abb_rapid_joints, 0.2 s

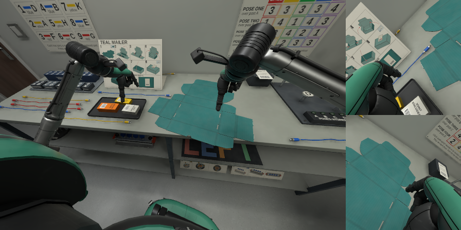R joints 86 27 -70 109 48 -98 71, 505 -10 184, 0 0 -100, 100 0 0, 72, tips 15 -12 123, 15 106 124, 6 44 74, -10 40 67, -21 39 59. L joints 19 50 12 120 51 -93 15, 472 371 154, 0 0 -100, -100 0 0, 72, tips 15 12 123, 15 -106 124, 6 -44 74, -10 -40 66, -21 -39 60. Torso joints 247. Base. Head 20 41. Camera 130 30 459, 63 26 -73, 34 -94 -4
T_ROB_R: MoveAbsJ [85.7,26.9,-69.6,108.8,48.5,-97.8,71.1], vmax, fine, tool0;
T_ROB_R: g_MoveTo 71.9;
T_ROB_R: Set_thumb [15.1,-12.3,123.0];
T_ROB_R: Set_index [15.3,105.5,123.8];
T_ROB_R: Set_middle [6.0,43.7,74.3];
T_ROB_R: Set_ring [-10.0,40.0,66.5];
T_ROB_R: Set_little [-21.1,39.3,59.5];
T_ROB_L: MoveAbsJ [18.9,50.4,12.4,119.9,50.7,-93.4,15.5], vmax, fine, tool0;
T_ROB_L: g_MoveTo 71.9;
T_ROB_L: Set_thumb [15.1,12.3,123.0];
T_ROB_L: Set_index [15.3,-105.6,123.8];
T_ROB_L: Set_middle [6.0,-43.6,74.3];
T_ROB_L: Set_ring [-10.0,-40.1,66.4];
T_ROB_L: Set_little [-21.0,-38.7,59.7];
Set_torso [247.0];
Set_base [0.0,0.0,0.0];
Set_head [19.8,40.6];

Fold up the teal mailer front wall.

T_ROB_R: MoveAbsJ [85.5,27.4,-69.4,109.2,48.6,-97.7,71.0], vmax, fine, tool0;
T_ROB_R: g_MoveTo 71.8;
T_ROB_R: Set_thumb [14.9,-12.0,123.1];
T_ROB_R: Set_index [15.4,105.7,124.1];
T_ROB_R: Set_middle [5.9,43.4,74.7];
T_ROB_R: Set_ring [-10.1,40.2,66.5];
T_ROB_R: Set_little [-21.4,39.0,60.1];
T_ROB_L: MoveAbsJ [19.3,50.5,11.9,120.2,50.6,-93.7,15.9], vmax, fine, tool0;
T_ROB_L: g_MoveTo 71.8;
T_ROB_L: Set_thumb [15.1,12.0,123.1];
T_ROB_L: Set_index [15.4,-105.7,124.1];
T_ROB_L: Set_middle [6.0,-43.3,74.7];
T_ROB_L: Set_ring [-10.1,-40.3,66.3];
T_ROB_L: Set_little [-20.7,-38.6,59.7];
Set_base [-2.0,38.8,-1.1];
